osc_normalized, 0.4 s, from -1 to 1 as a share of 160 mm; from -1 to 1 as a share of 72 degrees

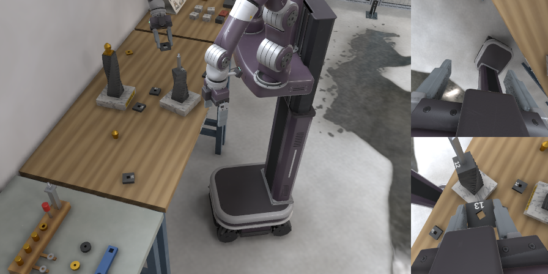R 437 -215 246, -12 65 -75, 98 19 1, 48. L 302 358 322, 1 0 -100, 29 -96 0, 94. Base. Camera 496 1361 1224, -11 -70 -71, -99 14 2

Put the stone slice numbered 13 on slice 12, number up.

[-0.180, 0.449, 0.412, 0.006, 0.000, 0.148, 0.19, 0.000, 0.002, -0.001, 0.000, 0.000, 0.000, -1.00, 0.000, 0.000, 0.000]
